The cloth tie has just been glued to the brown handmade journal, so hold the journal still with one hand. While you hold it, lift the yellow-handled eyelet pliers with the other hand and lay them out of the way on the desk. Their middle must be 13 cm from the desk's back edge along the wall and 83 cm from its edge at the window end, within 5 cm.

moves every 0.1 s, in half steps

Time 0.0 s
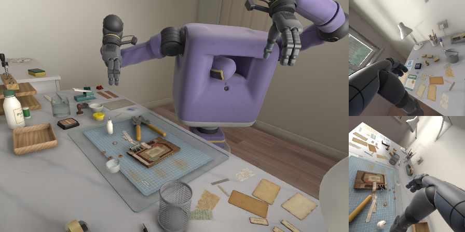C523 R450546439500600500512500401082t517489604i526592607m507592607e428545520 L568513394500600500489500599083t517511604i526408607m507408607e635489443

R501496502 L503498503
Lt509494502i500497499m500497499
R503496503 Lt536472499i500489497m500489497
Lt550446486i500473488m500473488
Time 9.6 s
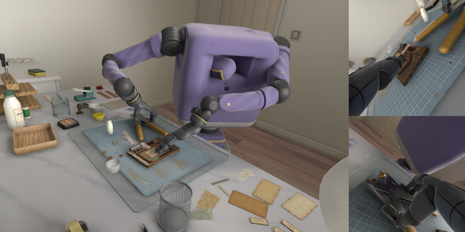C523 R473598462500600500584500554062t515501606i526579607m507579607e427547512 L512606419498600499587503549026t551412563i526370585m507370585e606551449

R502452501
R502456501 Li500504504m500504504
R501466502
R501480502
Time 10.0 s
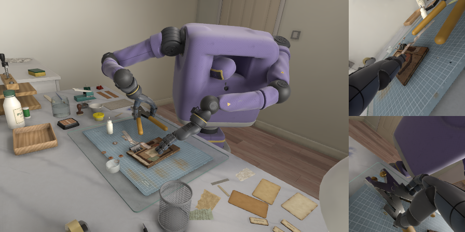C523 R473591462500600500584500555062t515501606i526579607m507579607e426545512 L512606419498600499587502549026t551412563i526370585m507370585e606551449

Rt506534496m500487499
hold
Li500504505m500504505
hold
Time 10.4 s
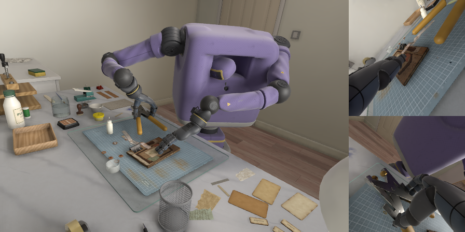C523 R473591462500600500584500555062t517501606i526579607m507579607e426545512 L512606419498600499587502549026t551412563i526370585m507370585e606551449

L505504503
Re504510501
Re511524503 Li500504504m500504504
Re516532504
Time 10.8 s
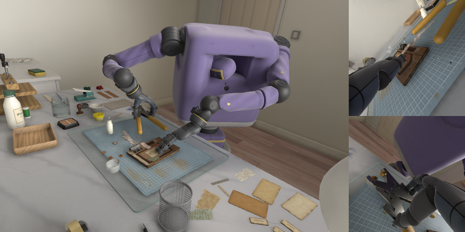C523 R473591462500600500584500554062t517501606i526579607m507579607e428548513 L512605419498600499587502549025t551412563i526371585m507371585e605550449

R502492501500502500500
R502482499500506500500
R500470500498510501500e493486504
R496466495498520501500e494486508
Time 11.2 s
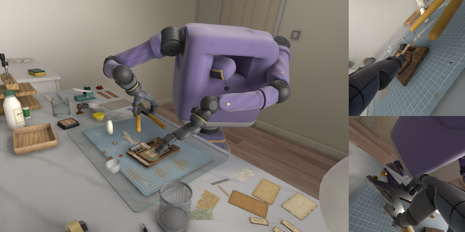C523 R473587461499600500587501549062t517501606i526579607m507579607e428549514 L512605419498600499587502549025t551412563i526371585m507371585e605551449

R493466490500528500500 Li500504505m500504505
R489470482500534500500
R486472479500536500500
R482472474500536500500 Li500504504m500503504
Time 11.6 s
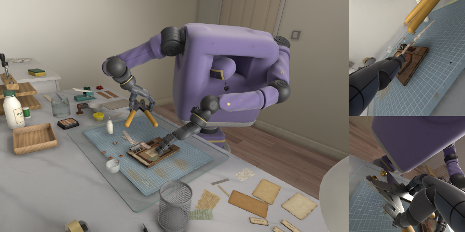C523 R470581457500600500597500525062t517501606i526579607m507579607e429550516 L512605419498600499587502549025t551412563i526371585m507371585e606551449

R479474469498536501500 Li500503504
R475476463498538501500
R471478458500538500500 Li500503503m500503503
R468482453500536500500
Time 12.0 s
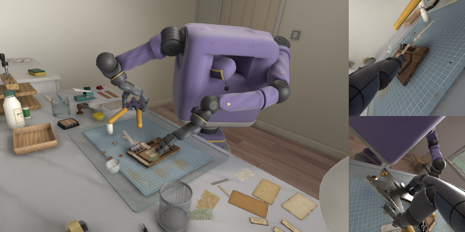C523 R464577448500600501600500496062t517501606i526579607m507579607e429551515 L512605419498600499587502549026t551412563i526370585m507370585e606551449

R467484449498534501500 Li500502502m500502502
R463484444498536501500
R462486438498536501500
R460488434498534501500
